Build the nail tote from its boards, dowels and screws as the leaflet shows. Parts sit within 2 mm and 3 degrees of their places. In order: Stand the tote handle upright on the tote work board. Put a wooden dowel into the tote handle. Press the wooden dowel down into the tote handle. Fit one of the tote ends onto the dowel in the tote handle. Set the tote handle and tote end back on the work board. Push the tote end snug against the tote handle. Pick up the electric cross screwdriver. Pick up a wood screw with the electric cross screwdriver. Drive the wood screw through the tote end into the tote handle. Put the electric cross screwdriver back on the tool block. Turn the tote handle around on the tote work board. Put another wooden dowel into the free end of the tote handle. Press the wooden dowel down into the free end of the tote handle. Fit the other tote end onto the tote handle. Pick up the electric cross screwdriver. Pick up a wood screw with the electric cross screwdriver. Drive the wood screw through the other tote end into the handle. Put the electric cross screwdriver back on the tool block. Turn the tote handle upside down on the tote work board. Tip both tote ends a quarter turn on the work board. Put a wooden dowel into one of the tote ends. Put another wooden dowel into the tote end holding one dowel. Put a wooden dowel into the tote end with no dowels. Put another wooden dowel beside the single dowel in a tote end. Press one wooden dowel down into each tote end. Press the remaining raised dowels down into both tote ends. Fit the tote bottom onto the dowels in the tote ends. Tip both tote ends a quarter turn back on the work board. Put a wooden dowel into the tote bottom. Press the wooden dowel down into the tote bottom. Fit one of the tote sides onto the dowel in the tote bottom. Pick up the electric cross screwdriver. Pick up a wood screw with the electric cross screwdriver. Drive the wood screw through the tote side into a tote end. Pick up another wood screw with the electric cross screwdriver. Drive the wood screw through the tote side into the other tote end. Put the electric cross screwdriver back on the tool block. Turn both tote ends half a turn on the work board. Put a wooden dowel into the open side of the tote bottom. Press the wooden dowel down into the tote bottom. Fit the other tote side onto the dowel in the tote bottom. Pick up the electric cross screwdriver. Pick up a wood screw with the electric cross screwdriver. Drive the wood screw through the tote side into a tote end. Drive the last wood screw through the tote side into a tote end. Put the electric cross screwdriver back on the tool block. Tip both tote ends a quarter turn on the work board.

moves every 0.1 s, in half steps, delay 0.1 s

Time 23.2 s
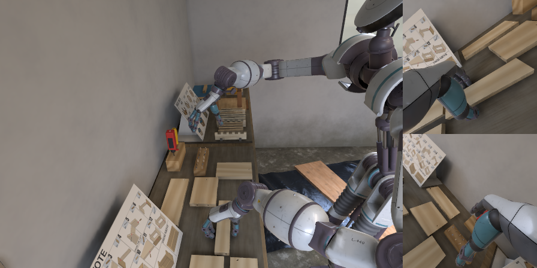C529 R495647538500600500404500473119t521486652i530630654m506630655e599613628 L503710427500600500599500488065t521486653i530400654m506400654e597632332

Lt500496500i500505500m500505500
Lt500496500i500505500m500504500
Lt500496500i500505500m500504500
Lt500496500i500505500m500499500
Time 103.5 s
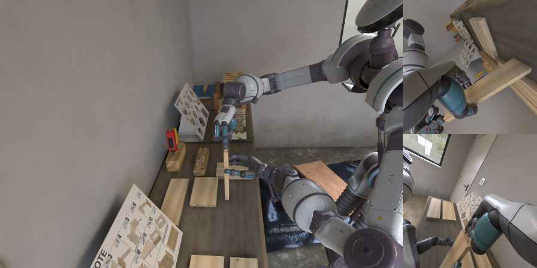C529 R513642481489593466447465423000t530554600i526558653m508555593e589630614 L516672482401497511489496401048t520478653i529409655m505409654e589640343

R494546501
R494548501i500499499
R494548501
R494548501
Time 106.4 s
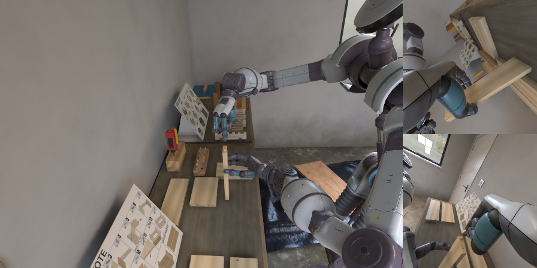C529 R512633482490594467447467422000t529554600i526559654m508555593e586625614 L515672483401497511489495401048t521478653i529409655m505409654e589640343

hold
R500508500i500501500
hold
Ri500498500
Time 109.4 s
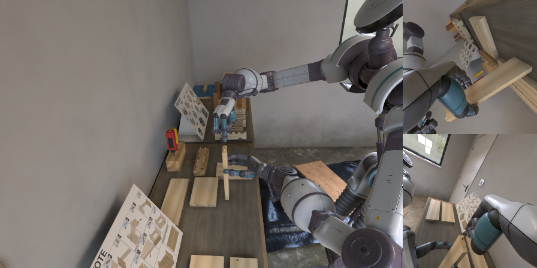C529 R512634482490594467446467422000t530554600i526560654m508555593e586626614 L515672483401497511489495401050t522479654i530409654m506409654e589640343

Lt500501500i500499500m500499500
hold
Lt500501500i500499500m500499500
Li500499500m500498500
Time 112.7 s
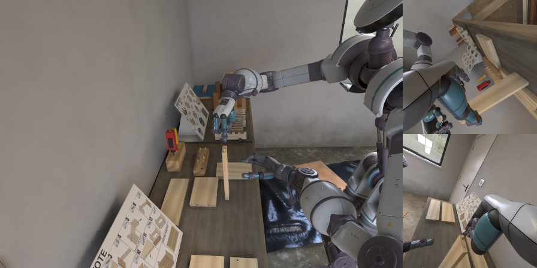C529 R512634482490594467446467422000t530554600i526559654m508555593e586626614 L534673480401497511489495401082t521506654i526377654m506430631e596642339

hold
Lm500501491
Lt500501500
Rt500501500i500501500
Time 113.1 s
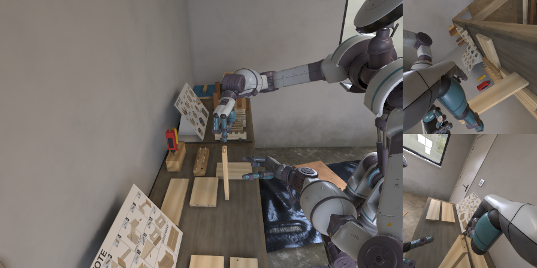C529 R512634482490594467446467422000t530554600i526559654m508555593e586626614 L534673480401497511489495401085t521513652i522370653m508445594e596642339

Rt500501506i498511503
Rt498491535i497530505
Rt494461553i496554503
Rt493438544i498553499
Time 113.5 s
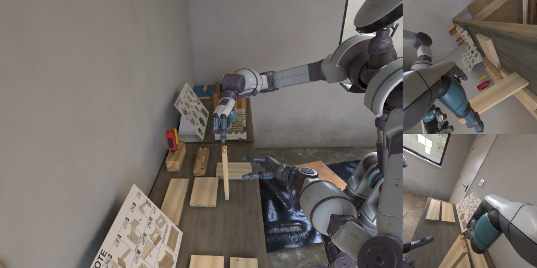C529 R512634482490594467446467422000t529552620i524576658m508555593e586626614 L534673480401497511489495401085t521514652i522370653m508446593e596642339

Rt494442520
Rt498469502i500515497
Rt499488498i499511497
Rt500495498
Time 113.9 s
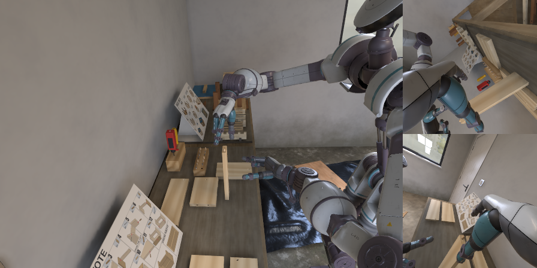C529 R512634482490594467446467422077t522491653i522622655m508555593e586626614 L534673480401497511489495401085t521514652i522370653m508446593e596642339

hold
hold
Rt500499500
hold
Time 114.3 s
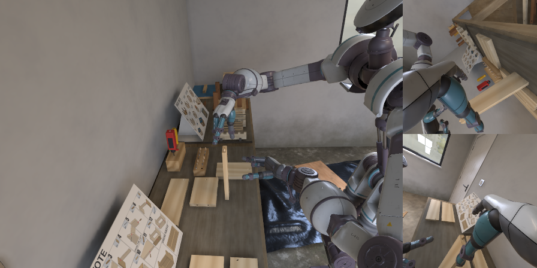C529 R512634482490594467446467422085t522486651i521629653m508555593e586626614 L534673480401497511489495401085t521514652i522370653m508446593e596642339

hold
hold
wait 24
R500490500 L500500490505498494500t500499500i500502500
R499484502500502500500 L500500474510494488500t500495501i500505501
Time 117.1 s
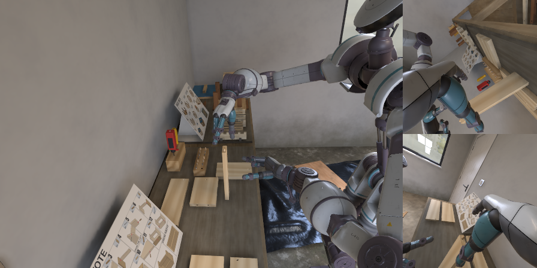C529 R512634482490594467446467422085t522486652i521629653m508555593e586626614 L534673480401497511489495401085t521514652i522370653m508446593e596642339

R495484506500506497500 L502500453519488477500t500492502i499507502
R492496514501512493500t500502501i500492502 L503502436526484467500t500490501i500509501
R483518525502518488500t500505502i500489502 L500500423531482461500t500489501i500511501e539454454
R479542532501524486500t500508501i500487501 L500500418533480459500t500489500i500511500e540442450
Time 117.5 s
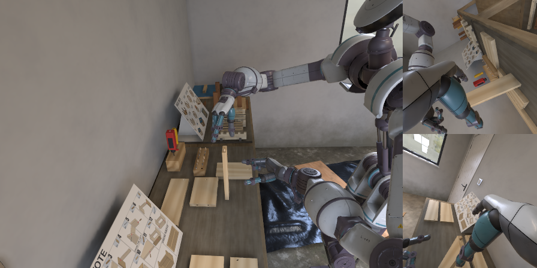C529 R511632483491594468443468424084t522486652i521628653m508555593e586625614 L534674472401511505496508400074t522506654i521378655m508446593e601638333

R474562538501528483500t500510501i500489500 L498500416533480459500t500490500i500510500e542438451
R474566538501528483500t500512501i500490500 L500500418534480458500t500490500i500510500e546434452
R474566538503528484500t500509500i500490500 L499500415534478458500t500490500i500511500e548428454
R476562537501530486500i500489500 L498500413534478458500t500490500i500510500e548422456
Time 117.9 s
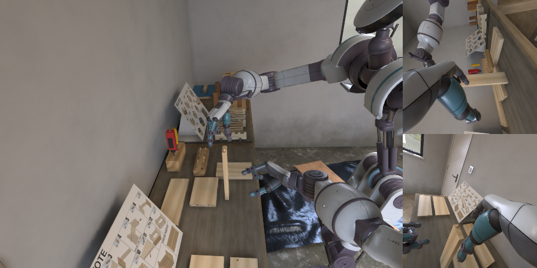C529 R507642490496595469427476436066t522497654i521612655m508555593e589628616 L534675455408539497515529406054t522493654i522392655m508446593e610626323

R476564537501530486500t499502498i500489500 L495502417533480459500t500492500i500505500
R477568538501530486500t499504499i500489500 L491504426533480459500t500499500i500503500
R474564538502530488500t500508500i501489500 L476504450533480459500t500498500
R474562538502532491500t500510500i500495500 L459508477534480458500t500500499i500503500m500500499
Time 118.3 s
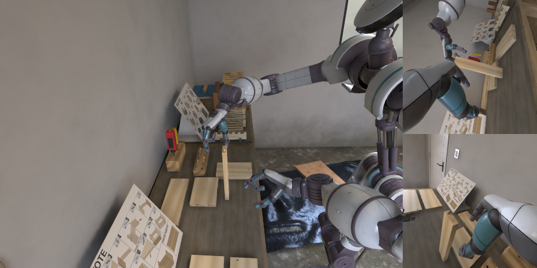C529 R503653497500595470415484450054t521503653i521600655m508555593e593632617 L534676440421561497535542416040t522484654i522400655m508446593e619610315

R476564537502532491500t500511500i500496500 L443514508534480458500t500495499i500507499m500500497
R476564537500530490500t500512500 L429516528534478458500t500499500i499500500m500500499
R476564537500530490500t500512500e513520497 L423516541533480459500i500498500m500500501
R477562538502530491500t500503500i500495499m500500499 L421516544533480459500e430534536
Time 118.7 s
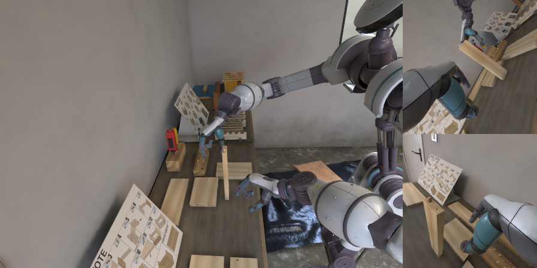C529 R498668505501595470404492472037t521516653i522592655m508555593e596637616 L524680438445583506562546436035t522481653i522405654m508446591e615611317

R478560536501532493500t501514498i502483497m500500497 L422516543533480459500m500500501
R480560535499532494500t501500500i500500501m500499500 L423518541534480458500
R480566535501530496500t500502500i499505501m500500501 L426520541534480458500
R479562532503528497500 L423518541534480458500
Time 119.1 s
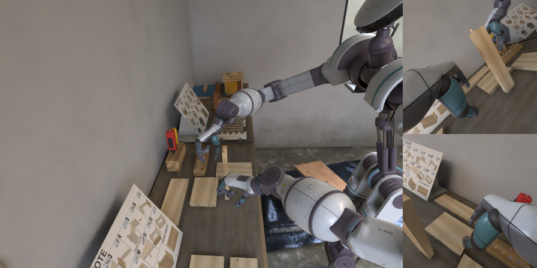C529 R493680513500595469400498493020t522528652i523581653m508554591e599642615 L510684447469593521582537456038t522483654i522402655m508446593e601618325

R484560526503524497500 L422518540533478459500
R489558517500516497500 L422520540534478461500e435516545
R494548511500510500500 L426522541533480462500e440514546
R496534505 L430526536530482463500
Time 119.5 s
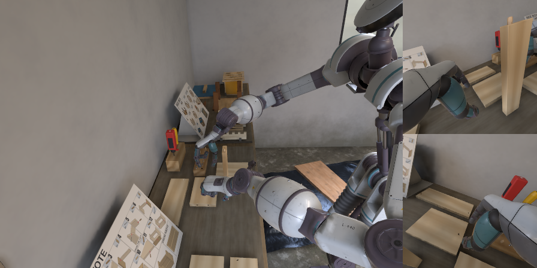C529 R490692518498595470400501509028t522525653i522591655m508554593e601648612 L495688457492591540595519476038t522483654i522402655m508446593e588622334

R500514500 L443530529524484470500
L462538518518488478500
L482538509510494490500
R500498500 L493528502
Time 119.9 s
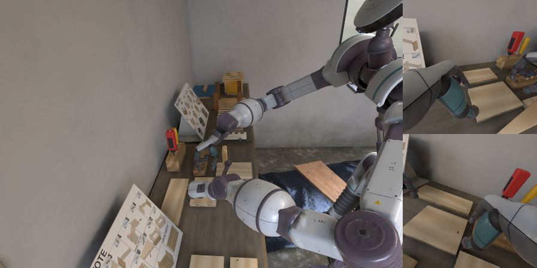C529 R489697519497595470401500511028t522525653i522591655m508554593e603650612 L484693464506583556599501488038t522483654i522402655m508446593e579625342

L500516500500498500500
L502508501
hold
hold
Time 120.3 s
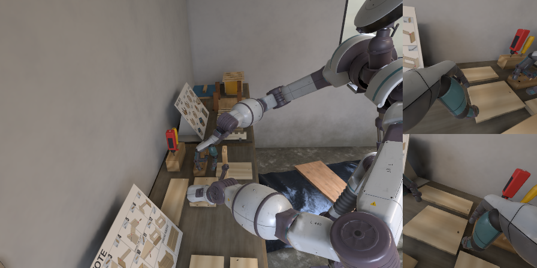C529 R489697519497595470401500511028t522525653i522591655m508554593e603650612 L483697464506582557599500489038t522483654i522402655m508446593e578627344

hold
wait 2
R500496500
R500494500
hold
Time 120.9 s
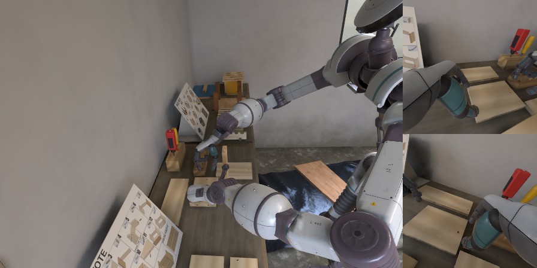C529 R489697519497595470401500511028t522525653i522591655m508554593e602650612 L483697464506582557599500489038t522483654i522402655m508446593e578628344

hold
R500502500 L500502500
R500514500 L498512496
R500530500 L495526493
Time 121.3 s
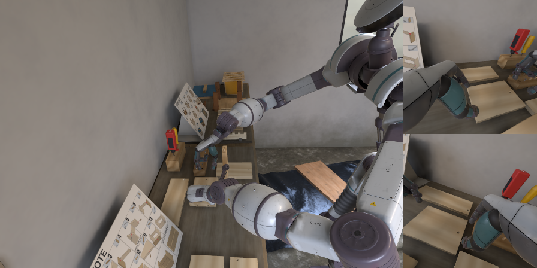C529 R489696519497595470401500511028t522525653i522591655m508554593e602650612 L483697464506582557599500489038t522483654i522402655m508446593e578628344

R500544500e504510495 L495542491
R498546499 L493546492
R498540499 L497542495
R501532498 L498534499
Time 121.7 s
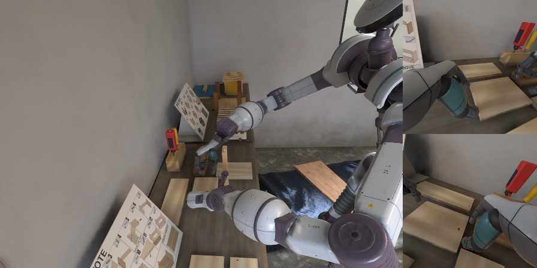C529 R489704519497595470401500511028t522525653i522591655m508554593e603651611 L482705463507582557599499489038t522483654i522402655m508446593e579630345

R501516498 L500520500
R500508497 L500510503
R500504497 L500504503
R501502496 L502504504
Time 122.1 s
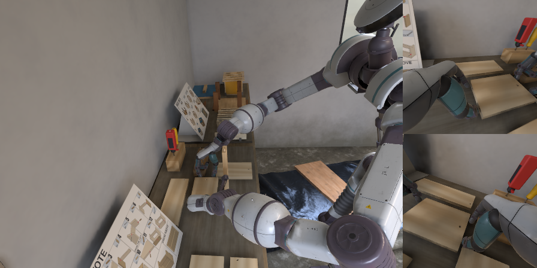C529 R489708518497595470401500511028t522525653i522591655m508554593e604653610 L482709463506582557599500489038t522483654i522402655m508446593e579632346

R500500497 L500502503
L500500503e494494501
R500500497 L500500503
L500498503
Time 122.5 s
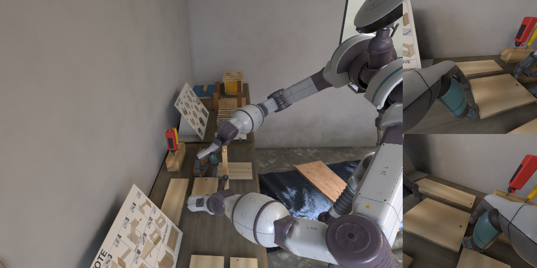C529 R489708518497595470401500511028t521525653i522591655m508554593e604654609 L482709463506582557599500489038t522483654i522402655m508446593e578633347

R499500494 L499500504
L499500504
Rt501501501 L501500506
Ri500499500
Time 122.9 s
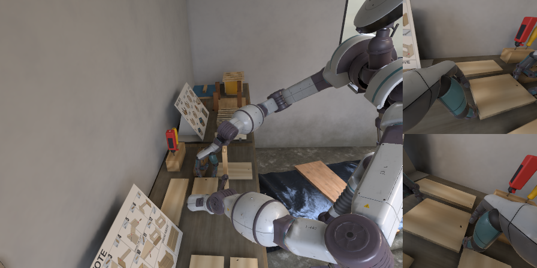C529 R489708517497595470401500511028t521525653i522591655m508554593e603654609 L482709464506582557599500489039t521483653i521402654m508446593e578632347

L502500507
hold
L501500508
Ri500499499 Lt502499499
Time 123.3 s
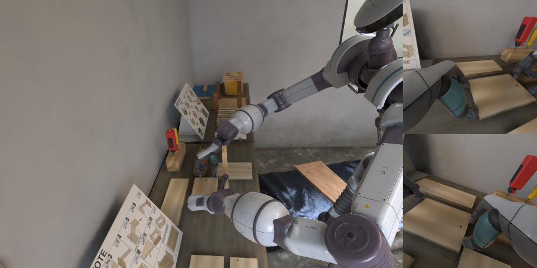C529 R489708517497595471401500511027t520525654i522591655m508554593e603654609 L482709464506582557599500490038t520483653i521402654m508446593e578632347

Rt502500499
hold
Lt504499500
hold
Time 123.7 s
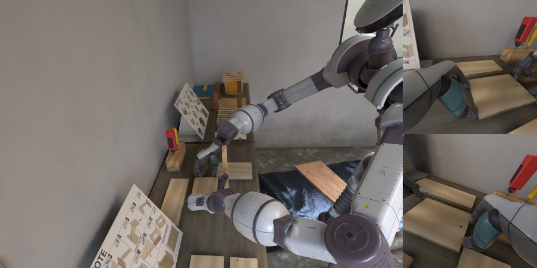C529 R489708518497596471401500511027t521525653i522591654m508554593e603654609 L482709464506582557599500490039t520483652i521401654m508446593e578633347

Rt501504500i500497500m500500499 Lt504499501
Rt501511499i501491499m500500496
Rt502517497i502484497 Lt504499501i501501501
R499500494t502514498i502486498m500500496 L501500508
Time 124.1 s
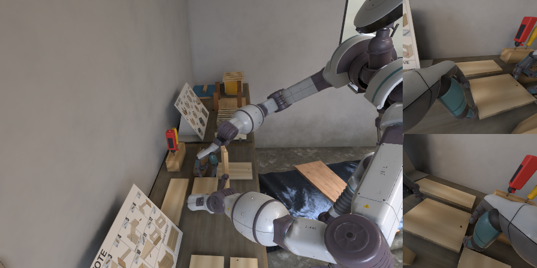C529 R489708518496596471401500511020t520530652i522588654m509554591e603654609 L482709464506582557599500489038t520482653i521401654m508446593e578633347

R500502487t501503499i501493499m500500496 L502500514t505499500
R499502482t500494501i500501500m500500496 L503500518
R502502476t500491502i500504501m500500496 L504502524i501500500
R501502473t500492502i499505501m500500496 L504502527503502500500
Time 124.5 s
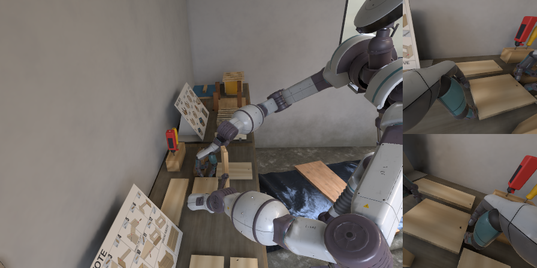C529 R489708518496596471401500513011t521536651i523582653m509554586e603654608 L482709464506583556600500490038t519483653i521402655m508446593e578633347

R500502472t500494501i499505501 L505502529t507498501
Rt501494501m500500499
R500504472i500503501m500500502 Lt508499501i502501500
Rt502495501m500500504 L507502529
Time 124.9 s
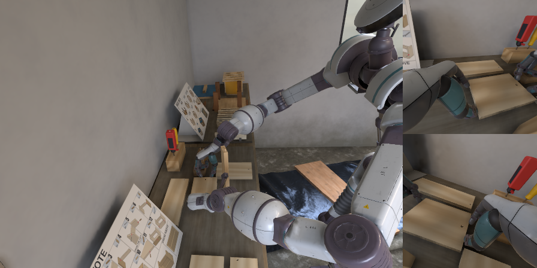C529 R488707517496596472401500514018t519532652i522586654m509554583e603655608 L482709464505583556600500491038t519482653i521401655m508446593e578633347

Ri500503501m500500504
Rm500500504 Lt509500500i502502500
Rt503496501m500500503
Rm500500503 Lt510501500i503503500
